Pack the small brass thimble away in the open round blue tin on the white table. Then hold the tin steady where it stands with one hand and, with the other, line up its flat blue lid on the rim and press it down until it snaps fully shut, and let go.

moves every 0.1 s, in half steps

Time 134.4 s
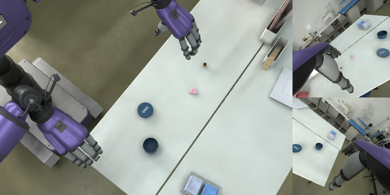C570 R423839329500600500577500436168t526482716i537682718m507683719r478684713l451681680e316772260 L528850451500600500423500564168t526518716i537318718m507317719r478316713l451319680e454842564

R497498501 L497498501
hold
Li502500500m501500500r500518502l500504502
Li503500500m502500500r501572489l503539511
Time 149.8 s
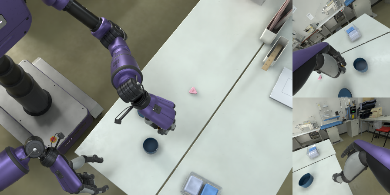C570 R440884297571568516523500403068t527517718i527647719m511576630r483570616l463569604e278830255 L508890353499600500408499538003t526435717i542406719m511405719r482425598l461426589e448868474

L470498457e492492456
L476496468e495490465
L484496480e496494474
hold
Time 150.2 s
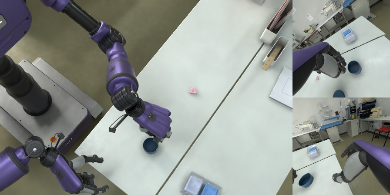C570 R440884297571568517523500403068t527517718i527647719m511576630r483570616l463569604e278830255 L503890345500600500408500539003t526435717i542406719m511405719r482425598l461426589e446867468

hold
hold
hold
hold
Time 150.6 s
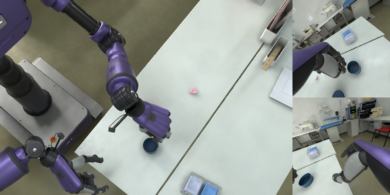C570 R440884297571568517523500403068t527517718i527647719m511576630r483570616l463569604e278830255 L503890345499600500408500539003t526435717i542406719m511405719r482425598l461426589e446868468

hold
hold
L488506482501500498500
L477514462
L471524455e498484462
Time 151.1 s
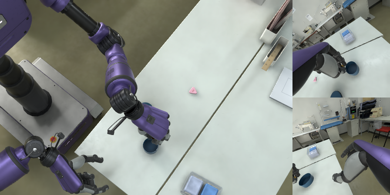C570 R440884297571568516523500403068t527517718i527647719m511576630r483570616l463569604e278830255 L501892341499600500408500539003t526435717i542406719m511405719r482425598l461426589e445868465

L474528463501498498500e512478477
L484532480e506488490
L492534492
L496528498
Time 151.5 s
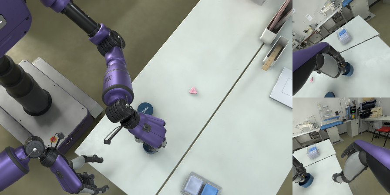C570 R440884297571568516523500403068t527517718i527647719m511576630r483570616l463569604e278830255 L498899336500600501407500538003t526435717i542406719m511405719r482425598l461426589e446866463

L497520501
L499508502
hold
L497498501
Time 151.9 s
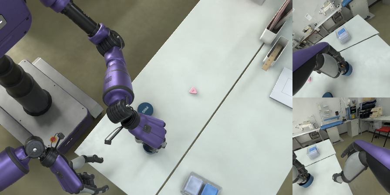C570 R440884297571568517523500403068t527517718i527647719m511576630r483570616l463569604e278830255 L498902336500600500407500538003t526435717i542406719m511405719r482425598l461426589e445867464

hold
L497498501
hold
Lt501494499i499503499m500502499l501501501
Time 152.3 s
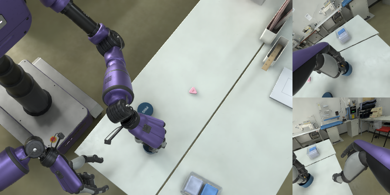C570 R440884297571568517523500403068t527517718i527647719m511576630r483570616l463569604e278830255 L498902336500600500407500538003t526435717i542406719m511405719r482425598l461427589e445867465

Lt501498499i499498499m500498499r500500505l502503506
Lt500503500i500492500m500494500r500504514l502504511
Lt500504501i500491501m500493501r500502510l501503512
Lt500505501i500494500m500494501r500501504
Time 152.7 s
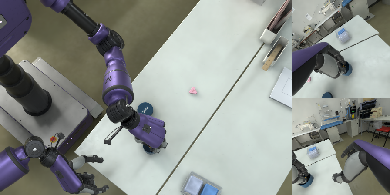C570 R440884297571568517523500403068t527517718i527647719m511576630r483570616l463569604e278830255 L498902336500600500407500538012t526437717i542399719m511399719r482429610l462431600e445867465

Lt500502500r500500504
L499490502t500501500m500499500l501501502
L499478502i500500501
L497462501i500501500r500501502
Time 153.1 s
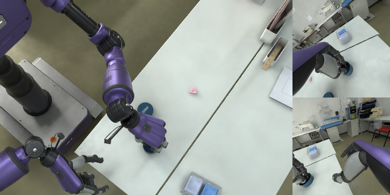C570 R440884297571568517523500403068t527517718i527647719m511576630r483570616l463569604e278830255 L498901336500600500407500538017t526440718i542396719m511396719r482429614l463432604e445867464

L497452501i500501500r500501502
L497448501t500508500i500492500m500492500
L498448504t500517500i500483500m500483500
L497454518t500523500i500477500m500479500
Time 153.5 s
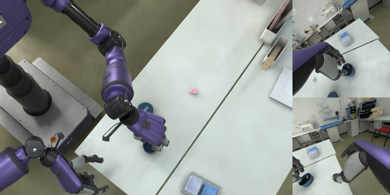C570 R440884297571568517523500403068t527517718i527647719m511576630r483570616l463569604e278830255 L498889336501600500407501538042t526452718i542384719m511384719r483430616l463432604e447864462

L497462540502502501500t500525500i500475500m500478500
L496478561502504501500t500526500i500475500m500476500e517500537
L495496574502504501500t500520500i500480500m500479500e515510554
L494508578501504503500i500489500e508516560
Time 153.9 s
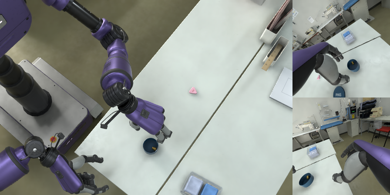C570 R440884297571568517523500403068t527517718i527647719m511576630r483570616l463569604e278830255 L496886349502600499408502540101t526482718i542354720m511354719r483430616l463432604e450865472

L494512578503504503500e504516558
L496510578e505510556
L496510578505502504500
L496510576503504503500
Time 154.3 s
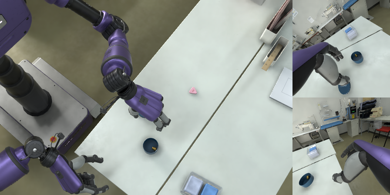C570 R440884297571568517523500403068t527517718i527647719m511576630r483570616l463569604e278830255 L495887364502600499409502542105t526484718i542352720m511352719r483430616l463432604e450870488

L495510574503504503500
L494510571
L495508565506502502500
L496508557
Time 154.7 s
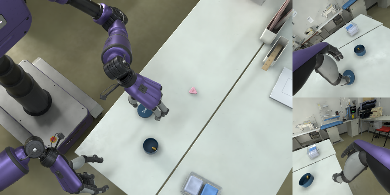C570 R440884297571568517523500403068t527517718i527647719m511576630r483570616l463569604e278830255 L494890380502600499411502545105t526484718i542352720m511352719r483430616l463432604e449872504

L496508550506502502500
L498510542503502503500
L498514536
L498516525
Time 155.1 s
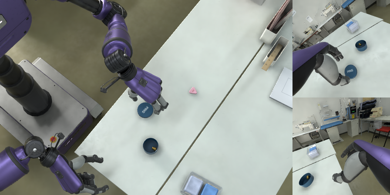C570 R440884297571568517523500403068t527517718i527647719m511576630r483570616l463569604e278830255 L493892388501600499411501546105t526484718i542352720m511352719r483430616l463432604e447873513

L498518516504502502500
L497514507
L498506504
hold
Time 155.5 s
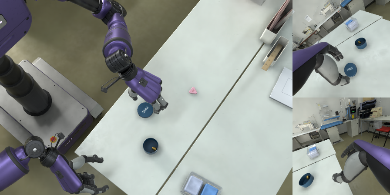C570 R440884297571568517523500403068t527517718i527647719m511576630r483570616l463569604e278830255 L493895389500600500412500547105t526484718i542352720m511352719r483430616l463432604e446873516

hold
hold
hold
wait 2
L495518496t500499500i500502500m500502500
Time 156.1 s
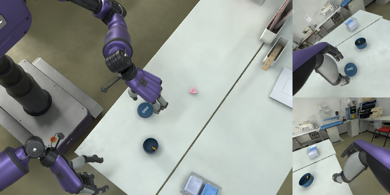C570 R440884297571568517523500403068t527517718i527647719m511576630r483570616l463569604e278830255 L493895389500600501412500547105t526484718i542352720m511352719r483430616l463432604e447873515

L493538491498500499500
L494550489e486514496
L497544492e487510499
L497538497e487510499
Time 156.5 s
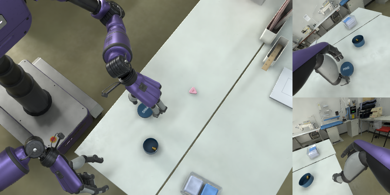C570 R440884297571568517523500403068t527517718i527647719m511576630r483570616l463569604e278830255 L492905387500600501412499547103t526483718i542354720m511354719r483430616l463432604e444875516

L496534498e487510499
L497528501
L499520502
L499516502
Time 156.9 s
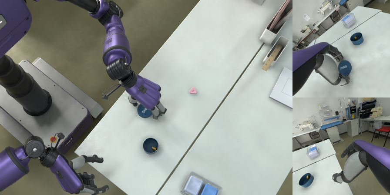C570 R440884297571568517523500403068t527517718i527647719m511576630r483570616l463569604e278830255 L492911387500600500412500547103t526483718i542354720m511354719r483430616l463432604e441877518

L499516502
L499514502
Lt501499500m500499500
R499500502 Lt501498500i500499500
Lt501497500
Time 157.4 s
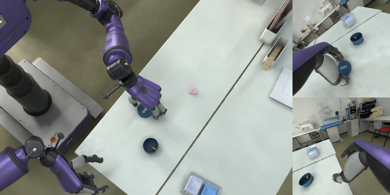C570 R440884297571568517523500403068t527517718i527647719m511576630r483570616l463569604e278830255 L493911387500600500412500547103t526484718i542355719m511355719r483430616l463432604e441877518

Lt501495500i500504500m500503501
Lt501487500i500512500m500511501
Lm500512500
Lt500488500i500512500m500512500
L497514503t500489500i500511500m500512500
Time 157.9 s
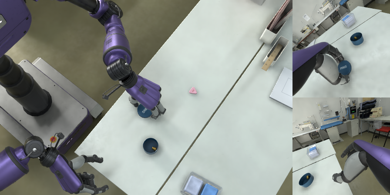C570 R440884297571568517523500403068t527517718i527647719m511576630r483570616l463569604e278830255 L493911387500600500412500547085t526477718i542365719m511367719r483430616l463432604e441877518

Lt500489500i500505500m500505500
Lt501500500i499500500m500499500
Lt501497499i499500499m500500499r500499497l501499497
Lr500500495l501499496
Lt501497500i500501500m500501500r500500495l501499495
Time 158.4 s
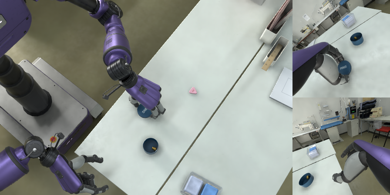C570 R440884297571568517523500403068t527517718i527647719m511576630r483570616l463569604e278830255 L493911386500600500412500547081t526476717i541369719m511369719r483429613l463431602e441877518

Lr500499495l500499496
hold
Lr500499497l500499498
L497512503
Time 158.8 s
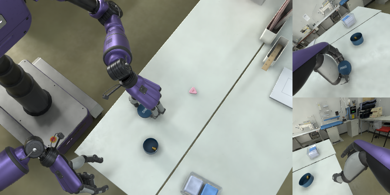C570 R440884297571568517523500403068t527517718i527647719m511576630r483570616l463569604e278830255 L493911386500600500412500547081t526476717i542369719m511369719r483429607l462430597e441877518

L497506503
L497500503
L497494503
L497486503l501500499
L499470502t500496500i500503500m500503500r500499499
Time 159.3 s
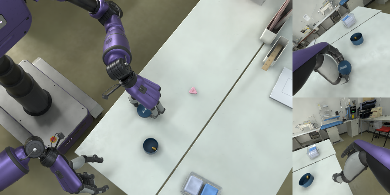C570 R440884297571568517523500403068t527517718i527647719m511576630r483570616l463569604e278830255 L492910387500600500412500547081t526476718i542368719m511369719r483429607l462430597e441877518

L500456500
L500442494
R500500504 L502430486
R516506520 L509422467502498501500e538474425
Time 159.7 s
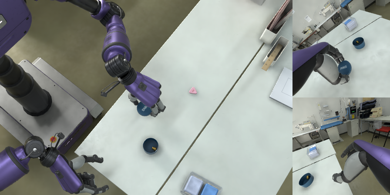C570 R440884297571568517523500403068t527517718i527647719m511576630r483570616l463569604e278830255 L493899385501600499412501547080t526476718i542369720m511370719r483428606l463430596e445875514

R532514537e554518522 L515424448502494501500e539470401
R549522555e573524533 L521440429502488501500
R558522563e582530543 L524458417500484500500
R562524569e589534552 L523476419501482498500
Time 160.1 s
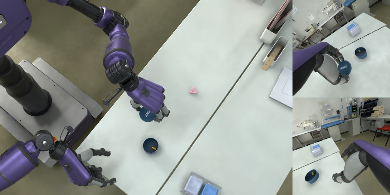C570 R450888307571568517523500403068t527517718i527647719m511576630r483570616l463569604e291835261 L497887372499600500408499539080t526476718i542369720m511370719r483428606l463430596e451870493

R563526572e587532556 L521488424499484497500
R567528573e586530559 L518496436497486497500
R569526570e581528562 L515496448497488497500
R568530561e574526561 L510496461495492496500
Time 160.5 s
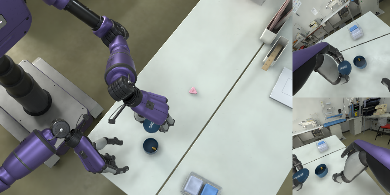C570 R465895322571569517523500403068t527517718i527647719m511576630r483570616l463569604e308841273 L502885358498600502404498528080t526476718i542369720m511370719r483428606l463430596e451865475

R566534549e568522561 L508496471496494494500
R562534539501500498500e558520554 L502498484
R558530528e548516550
R547528517e539512542
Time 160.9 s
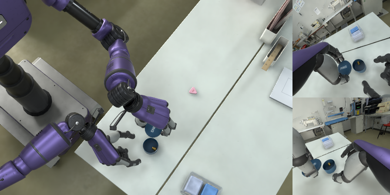C570 R479903331570569517523501403068t527517718i527647719m511576630r483570616l463569604e321844284 L503885353500600501403500525080t526476718i542369720m511370719r483428606l463430596e450864471

R540522512e532510537
R529518508e526510530
R522514505e520508526
R511504505e513504516
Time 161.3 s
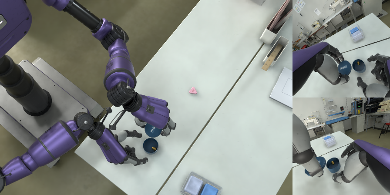C570 R487908333571569517523501403068t527517718i527647719m511576630r483570616l463569604e326846290 L503885353501600500403501525080t526476718i542369720m511370719r483428606l463430596e450865472

hold
hold
R498498499
hold
hold
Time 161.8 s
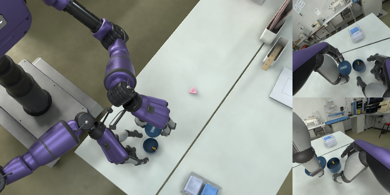C570 R487908333571568517523500403068t527517718i527647719m511576630r483570616l463569604e326846290 L503885353501600500403501525080t526476718i542369720m511370719r483428606l463430596e450865472

R497498501
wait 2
R513506505
R527514509
R532514511
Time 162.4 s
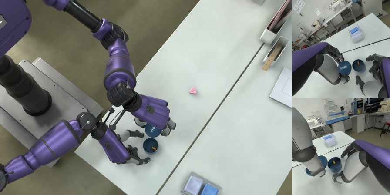C570 R490910334571568517523500403068t527517718i527647719m511576630r483570616l463569604e328846292 L503885353501600500403501525080t526476718i542369720m511370719r483428606l463430596e450865472

R527508509498502499500t500504500i500496500
R519502506t500505500i500495500e524498525
R513500505t500505500i500495500e518496518
Rt500504500i500496500
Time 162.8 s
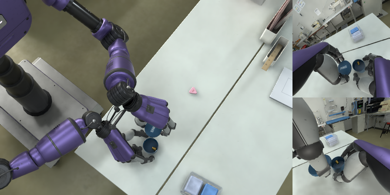C570 R495911335571568516523500403062t527521718i527642719m511576630r483570616l463569604e332846296 L503885353501600500403501525080t526476718i542369720m511370719r483428606l463430596e450865472

Rt500502500m500500499r500500499l500500499
Rt500505500i500494500m500500495r500501495l501500496
Rt499506500m500500501r500500499l501500500
Rt499511500i499488500m500500502r500500501
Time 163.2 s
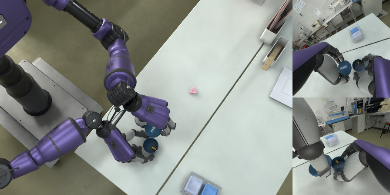C570 R495911335571568516523500403053t527527718i527636719m511576627r483571613l463569602e332846297 L503885353501600500403501525080t526476718i542369720m511370719r483428606l463430596e450865472

R499498502t500511500i500488500
Rt500510500i500489500l500500501
Rt500500499i500498500
Rt500503499i500495499m500500496r500500496l500500497
